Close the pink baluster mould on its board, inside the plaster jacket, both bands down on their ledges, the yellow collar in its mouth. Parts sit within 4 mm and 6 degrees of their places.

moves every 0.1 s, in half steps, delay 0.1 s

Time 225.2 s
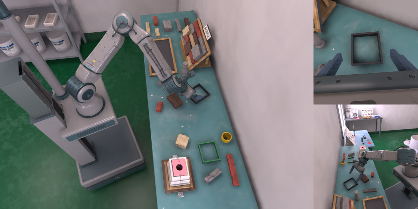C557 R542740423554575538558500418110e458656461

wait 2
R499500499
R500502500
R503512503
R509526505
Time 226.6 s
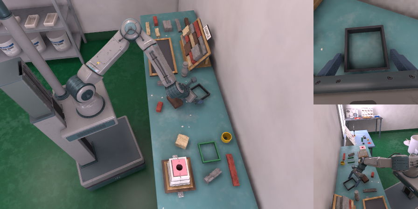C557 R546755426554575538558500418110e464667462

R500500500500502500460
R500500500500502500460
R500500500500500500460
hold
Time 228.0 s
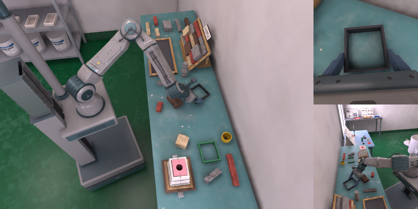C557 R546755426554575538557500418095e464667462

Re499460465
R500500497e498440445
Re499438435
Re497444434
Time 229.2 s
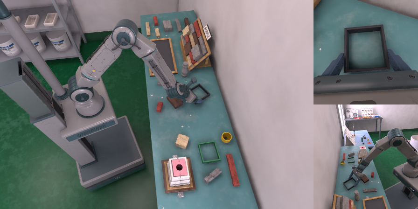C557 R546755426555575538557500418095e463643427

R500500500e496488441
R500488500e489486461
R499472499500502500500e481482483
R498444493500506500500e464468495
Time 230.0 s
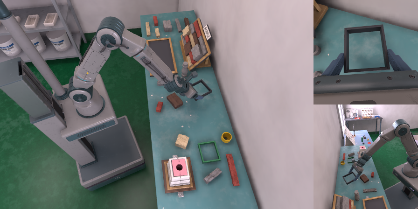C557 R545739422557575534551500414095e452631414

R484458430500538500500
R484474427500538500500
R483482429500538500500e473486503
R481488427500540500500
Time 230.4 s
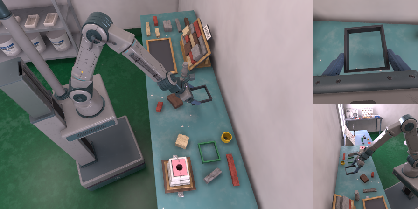C557 R542729405565575515522500403095e442625413

R481488430500540500500
R481488427500538500500
R481488427500538500500
R481488427500538500500
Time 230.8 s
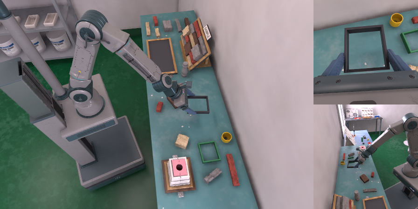C557 R538726390566575496493500400095e437623412

R480488429500538500500e484492475
R480488429500538500500e482494457
R478486428500540500500e483494459
R477488429500540500500e490496475
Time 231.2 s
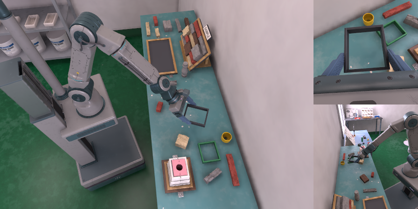C557 R534724375563575477465500406095e434621407

R479486430499538501500e495498488
R479488430499538501500e499502492
R477486429500538500500
R477488432499538499500
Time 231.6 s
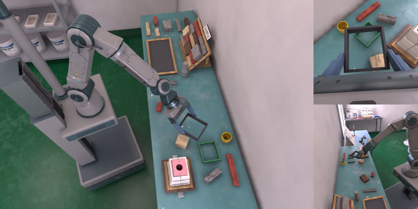C557 R529721359553575460440500420095e433621403

R477488432499538499500
R477488432500538500500
R476486431500538500500
R476486431500538500500
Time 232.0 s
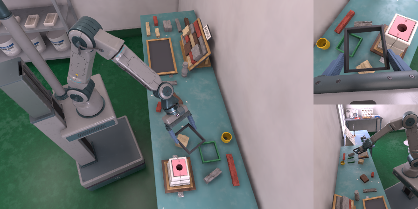C557 R524718345540575447420500440095e434622401

R476486431500538500500
R475488432499540501500
R476488433499540501500
R476488436500538500500
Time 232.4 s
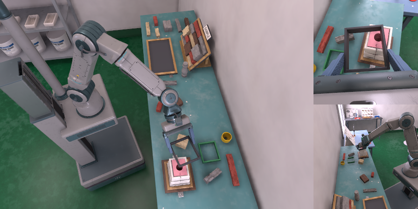C557 R519716330522575437406499466095e438624399

R476492436500536500500
R480508450499528499500
R488524468499518499500
R495524485
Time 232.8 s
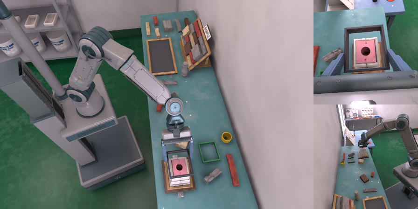C557 R514716318507575434401500489095e443627395

R498518496499502501500
hold
R501502501500500500500
hold
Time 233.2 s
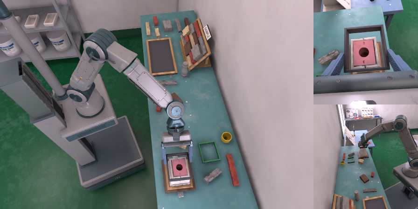C557 R514719317505574433400499491095e446629394

hold
R501514501
R500530503
R503546503
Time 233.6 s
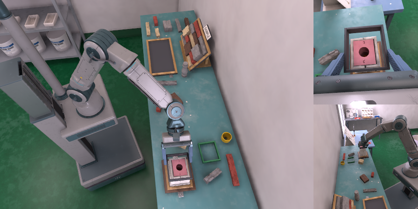C557 R514721317506574433400500491095e447629394

R503552503500498500500
R503548503
R500538503
R501526501
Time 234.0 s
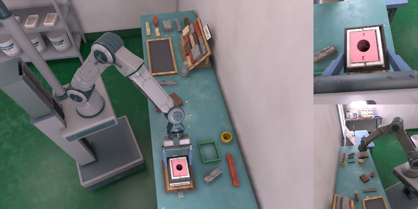C557 R515731318506574433400500490095e452633394

R500522500
R500528500
R500538500
R500542500
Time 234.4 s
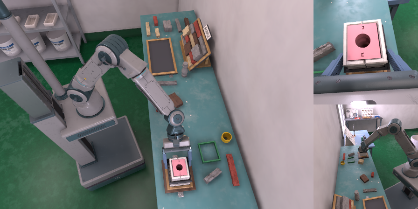C557 R515738318506574433400500490095e455635394

R499536501
R499528501
R500518500
hold
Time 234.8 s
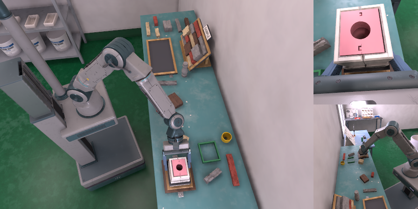C557 R515745318506574434400500490095e460639395

R500500500501500501500
hold
hold
R499502499500500500515
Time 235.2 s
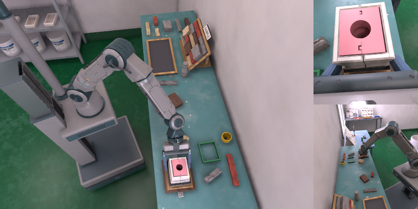C557 R515745318506575434400499490095e460640394

hold
R500500500
hold
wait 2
R499486504
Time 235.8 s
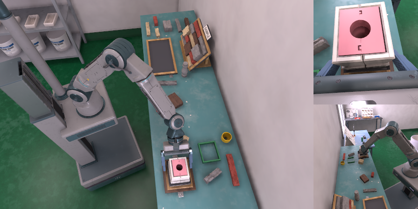C557 R515745318506575434400499490110e460640394

R498470511
R498444520
R500424524
R501412517
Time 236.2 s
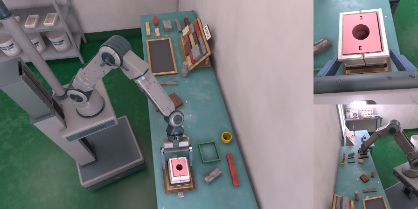C557 R514741319506575434400499490110e456636395

R506412511
R525436517
R546466527497498500500
R569498537496498499500
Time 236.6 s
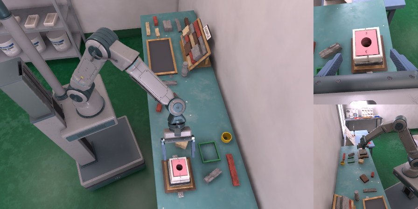C557 R517722323506575434400499490110e448629397

R585514546496498499500
R594522551494498500500
R597524553494496500500
R594524554496496499500
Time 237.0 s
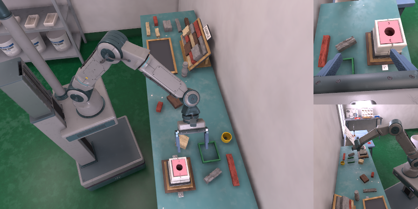C557 R533723333507572431401499489110e458636400

R587524547496496499500
R568538538
R545552524497498497500
R522554511
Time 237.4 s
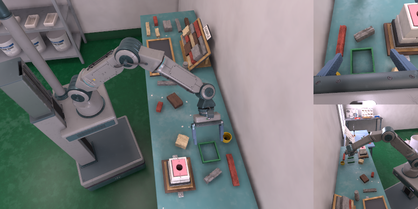C557 R550728342509570430401499487110e470648403

R506548502
R499534499500500500500
R499520499
hold
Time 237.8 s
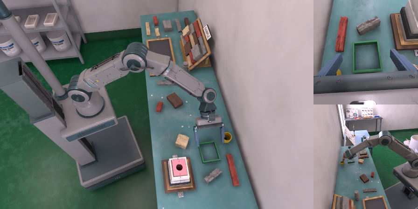C557 R554740344509570429401499486110e475654404

R499502501
hold
hold
R502512494
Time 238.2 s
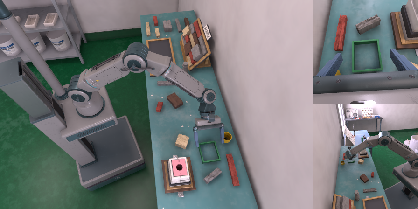C557 R554741344510570429401499486110e475654404

R502526489
R503540481
R503546479
R502548480
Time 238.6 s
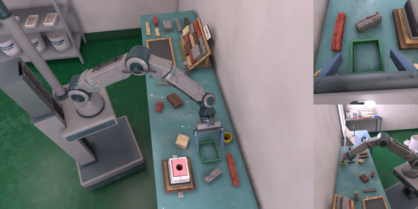C557 R555747342509570429401499486110e477657403

R502540483
R502526489
R501514493
R500508497
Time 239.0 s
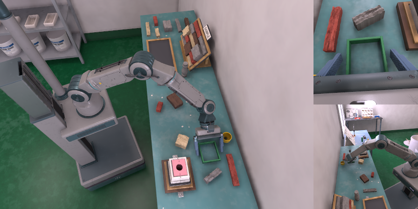C557 R555754338509570429401499486110e480663401

hold
hold
R500498500500500500460
R500498500500500500460
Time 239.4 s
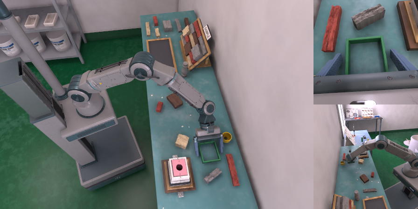C557 R555755338510570429401499486107e480663401

R500500500500500500460
R500500500500500500490
R500500500500500500490
R500500500500500500490
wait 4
R499486501
R497468500
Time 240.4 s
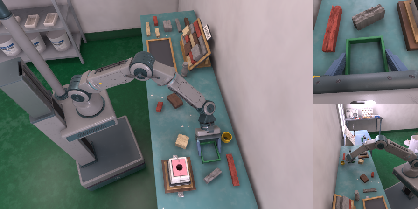C557 R555755338509570429401499486087e480663401

R494440498
R491422492
R481406486
R469402478
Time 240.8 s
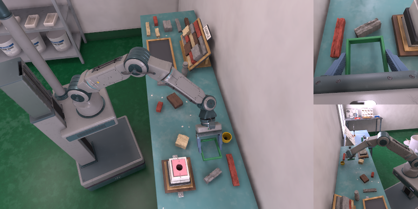C557 R554741337510570429401499486087e476657401

R454406470500502500500
R442416462
R432432453500504500500
R424446447
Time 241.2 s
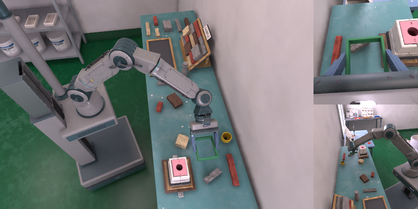C557 R543722330509570429401500487087e465643398

R417462443
R413472442500504500500
R417484443
R427498449
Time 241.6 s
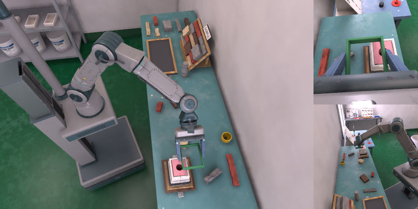C557 R526714318508570429401500489087e452633395

R450516466500502503500
R471526482
R488526492
R496516499
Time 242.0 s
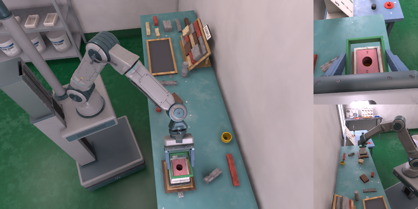C557 R516718311506570429400499490087e448630393

R500508500
hold
R500500500
hold
R500500500
R500510500
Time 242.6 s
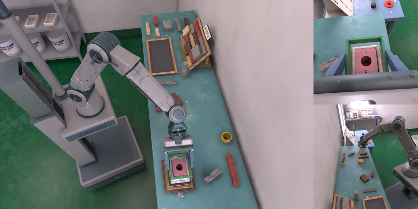C557 R516720311506570429400499490087e449631393

R499518501
R499520501
R500520500500500497500
R500526500
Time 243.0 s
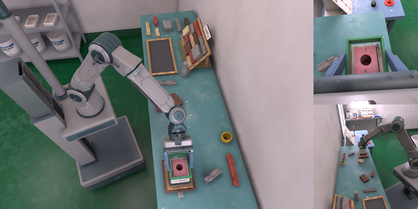C557 R516723311506570429400499490087e450632393

R500534500500500500500
R500538500
R499538499
R500528500
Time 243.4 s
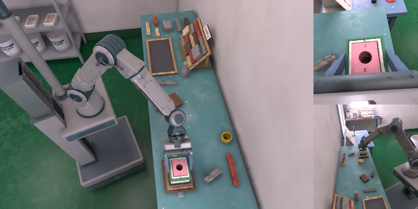C557 R516730311506570429400499490087e454635393

R499518501
hold
R500502500
hold
